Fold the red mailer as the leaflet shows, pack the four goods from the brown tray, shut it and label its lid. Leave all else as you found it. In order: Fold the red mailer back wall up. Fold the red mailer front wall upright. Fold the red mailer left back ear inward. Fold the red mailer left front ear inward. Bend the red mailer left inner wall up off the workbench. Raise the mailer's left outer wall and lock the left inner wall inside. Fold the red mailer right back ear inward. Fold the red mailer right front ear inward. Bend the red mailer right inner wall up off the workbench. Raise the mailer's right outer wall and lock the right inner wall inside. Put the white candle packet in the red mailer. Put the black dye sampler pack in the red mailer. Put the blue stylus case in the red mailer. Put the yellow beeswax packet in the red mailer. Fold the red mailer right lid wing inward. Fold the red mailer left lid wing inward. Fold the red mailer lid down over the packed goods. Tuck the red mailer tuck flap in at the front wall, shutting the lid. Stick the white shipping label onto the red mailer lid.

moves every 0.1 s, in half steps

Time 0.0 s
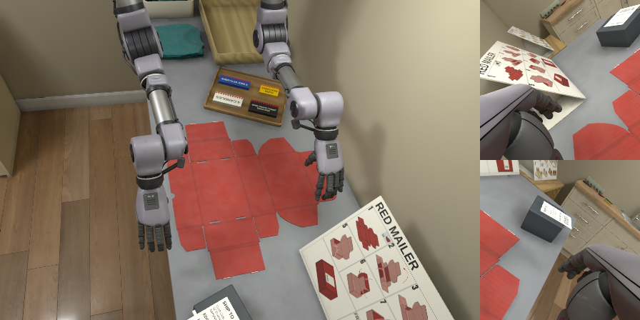C553 R477717358500600500524500403096t515488623i526605624m505606625r484606622l460602603e454652458 L581705396500600500476500597096t515512623i526395624m505394625r484394622l460398603e544659493

hold
R479504492506496503500 L492506505500504504500
R446510477517492507500 L481514510503510510500
R417508467525488508500 L467520515503516516500
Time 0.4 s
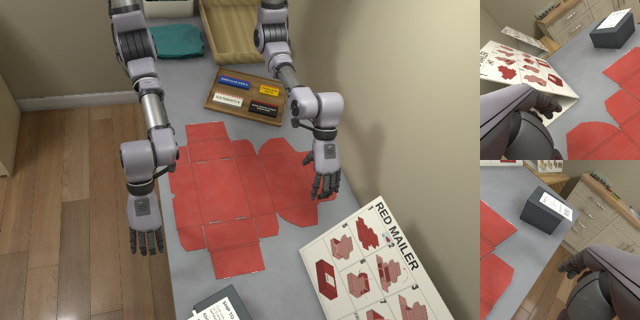C553 R471718356497600506527506404096t515488623i526605624m505606625r484606622l460602603e451651453 L579707397497600501479498598096t515512623i526395624m505394625r484394622l460398603e545659494

R407502470529484508500 L461522517502518518500
R418496483528480502500 L460522524502520520500
R433490494528476494500 L456520524500524522500
R465486511527470486500 L450516524498526524500
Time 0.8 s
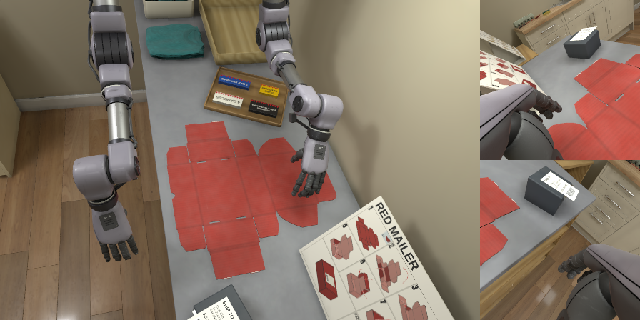C553 R453718352494596526541526413096t515488623i526605624m505606625r484606622l460602603e439644438 L570711402482598504496496600096t515512623i526395624m505394625r484394622l460398603e546660498

R505486530522464476500 L448512527498526524500
R547490552517456468500 L448508529496526524500
R580492569511452463500 L450504526494526523500
R608494585506452457500 L452498526492524523500
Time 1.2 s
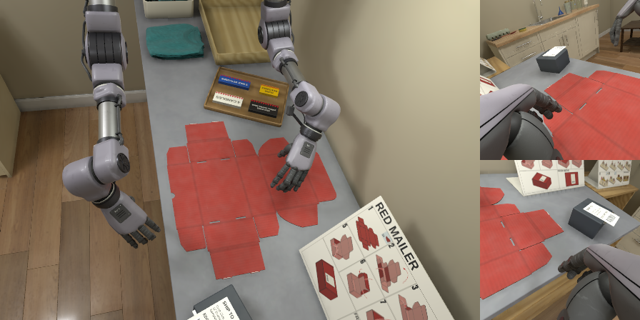C553 R465715365506592538576521438096t515488623i526605624m505606625r484606622l460602603e436643436 L556713408465593506518501598096t515512623i526395624m505394625r484394622l460398603e548660502

R623492596502452454500 L456494524492522521500
R621488596498456454500 L460494524492520519500
R613482593496460456500 L464492519492518519500
R578484567497474468500 L477492514495512512500
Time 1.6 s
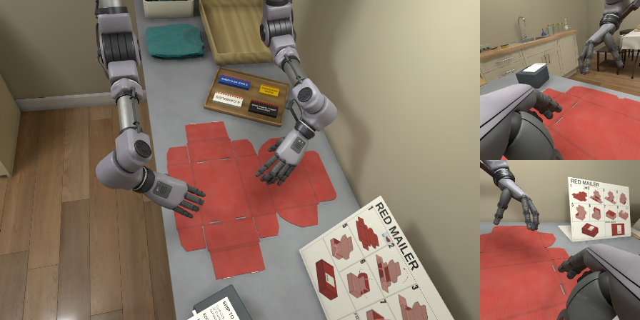C553 R489711385522589541593492465096t515488623i526605624m505606625r484606622l460602603e442649446 L547711413453588506531510594096t515512623i526395624m505394625r484394622l460398603e550661506

R537492531499490486500 L490496505499506506500
hold
L500500498500500500500
hold
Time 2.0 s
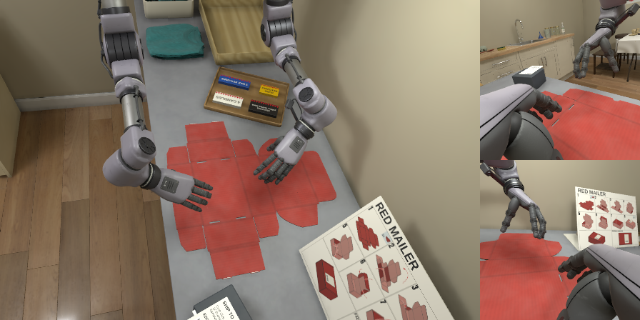C553 R492711387524588541594489467096t515488623i526605624m505606625r484606622l460602603e443650448 L547711413453588507533511594096t515512623i526395624m505394625r484394622l460398603e551661506

hold
hold
B500496504
B501491511
B502484520
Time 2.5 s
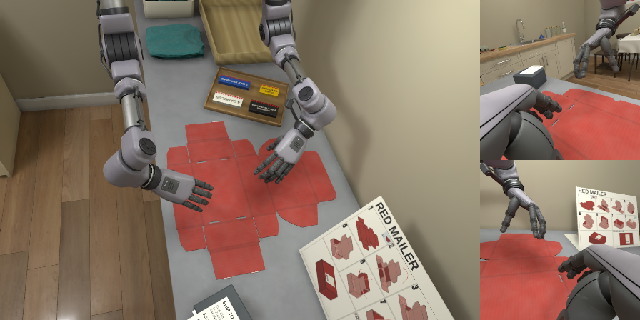C553 R492711386524588541594490468096t515488623i526605624m505606625r484606622l460602603e442650447 L546711414452588506531511594096t515512623i526395624m505394625r484394622l460398603e549661507

B502478527
B503472534
B504466541
B504461548
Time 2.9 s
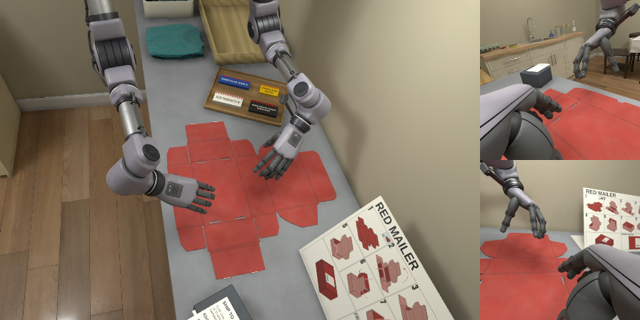C553 R494711384519588544597490478096t515488623i526605624m505606625r484606622l460602603e438650440 L545711417452588501522511597096t515512623i526395624m505394625r484394622l460398603e539661510

B505456554
B506452560
B507448564
B508444569
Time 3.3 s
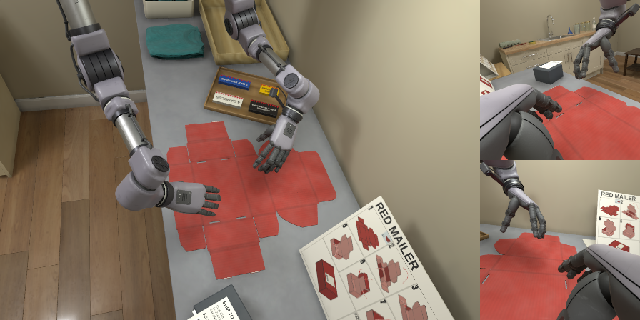C553 R497711381511588546599490495096t515488623i526605624m505606625r484606622l460602603e433650425 L542711422453588493504511599096t515512623i526395624m505394625r484394622l460398603e519661512

B509440574
B509438576
B509436578
B510433582
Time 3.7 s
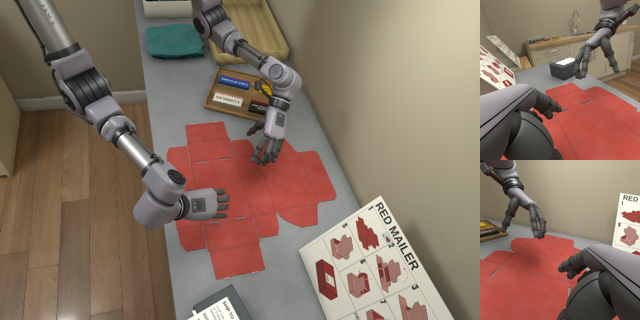C553 R502711377502588548598490515096t515488623i526605624m505606625r484606622l460602603e430650406 L538711426455588483484511598096t515512623i526395624m505394625r484394622l460398603e493661510

B510433583
B511433583
B511432584
B510433582
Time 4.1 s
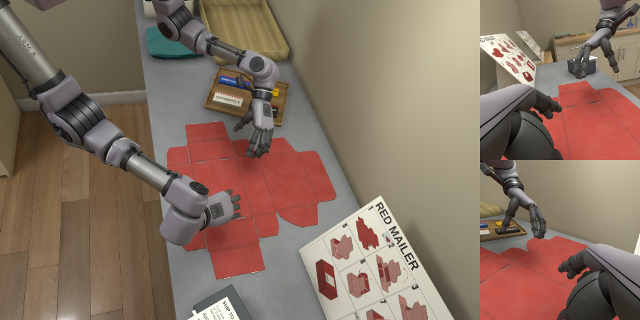C553 R509711374488588546590490542096t515488623i526605624m505606625r484606622l460602603e432650384 L530711431462588471457511590096t515512623i526395624m505394625r484394622l460398603e467661501

B510435581
B510436579
B509440574
B508441573
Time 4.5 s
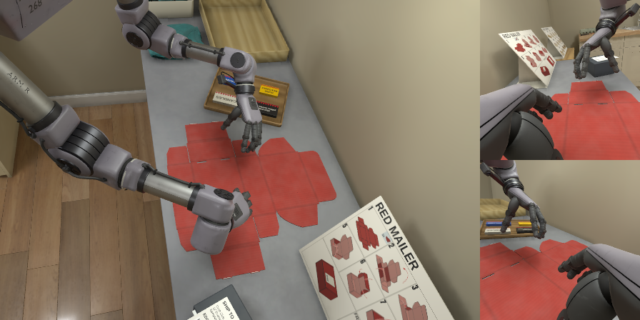C553 R516711373478588542577490563096t515488623i526605624m505606625r484606622l460602603e438650364 L522711434470588463437511577096t515512623i526395624m505394625r484394622l460398603e445661486

B507446567
B507449563
B506454557
B505458552
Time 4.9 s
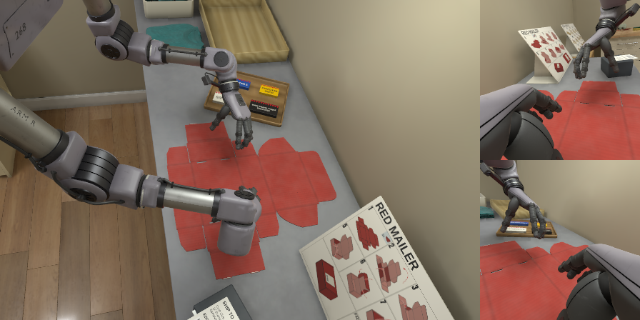C553 R522711374470588537564490576096t515488623i526605624m505606625r484606622l460602603e447650350 L516711434477588458423511563096t515512623i526395624m505394625r484394622l460398603e430661471

B504464544
B503469539
B503474532
B502481523
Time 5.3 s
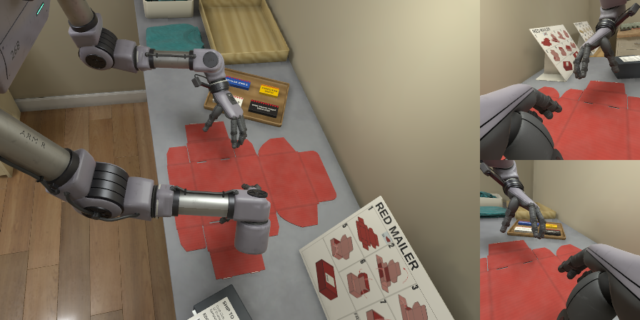C553 R525711374466588533554490583096t515488623i526605624m505606625r484606622l460602603e454650342 L512711434482588455416511554096t515512623i526395624m505394625r484394622l460398603e422661460

L500500502 B501487516
B500493508
hold
hold
